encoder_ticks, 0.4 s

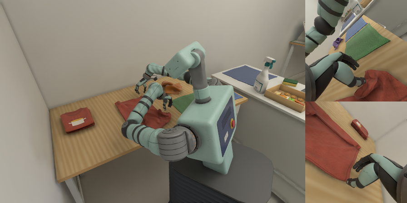R joints 70 61 -37 70 117 -80 -13, 665 -291 833, 0 1 -100, 62 79 1, 31, tips 13 17 105, 17 61 105, 3 61 105. L joints 85 6 -53 91 96 -89 17, 386 -204 841, -1 0 -100, 17 99 0, 34, tips 13 -16 104, 17 -63 105, 4 -63 105. Torso joints 129. Base. Camera -84 643 1523, 48 -69 -55, -84 -55 -4
2849,2740,1625,2847,3375,1135,1901,31,13,17,105,17,61,105,3,61,105,3015,2120,1441,3083,3146,1033,2246,34,13,-16,104,17,-63,105,4,-63,105,129,0,0,2048

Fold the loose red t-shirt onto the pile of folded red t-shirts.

2852,2736,1624,2842,3374,1134,1901,31,13,17,105,17,61,105,4,61,106,3013,2121,1442,3083,3145,1034,2245,34,13,-16,104,17,-63,105,4,-63,105,129,0,0,2048
